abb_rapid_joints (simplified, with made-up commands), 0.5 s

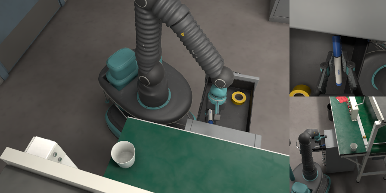R joints -9 -2 137 -16 44 -107, 393 10 43, 6 -18 -98, -79 -61 7, 19. Torso joints 155. Camera 651 -515 1014, -46 36 -81, 70 70 -9
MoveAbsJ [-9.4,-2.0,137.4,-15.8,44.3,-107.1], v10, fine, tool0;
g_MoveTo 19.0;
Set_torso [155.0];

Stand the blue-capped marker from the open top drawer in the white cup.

MoveAbsJ [-15.9,-12.5,132.0,-24.4,64.0,-95.6], v300, fine, tool0;
g_MoveTo 0.0;
